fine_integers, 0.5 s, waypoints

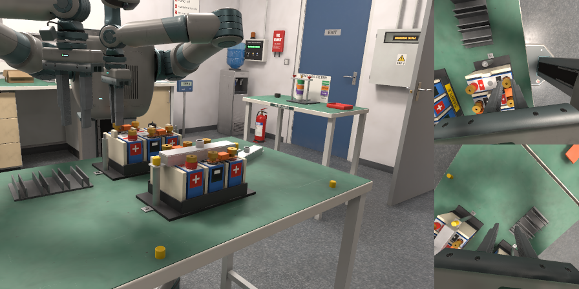R 584 -200 202, 0 0 -100, -71 -71 0, 44. L 335 -52 147, 0 1 -100, -99 -16 -1, 23. Base. Camera 1440 -287 378, -85 46 -26, 47 88 5
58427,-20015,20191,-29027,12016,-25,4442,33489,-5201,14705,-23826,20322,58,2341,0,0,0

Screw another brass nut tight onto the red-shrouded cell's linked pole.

58423,-20041,20194,-29030,12018,-26,4441,33498,-5371,14616,-6466,30739,-32,0,2,-6,-3
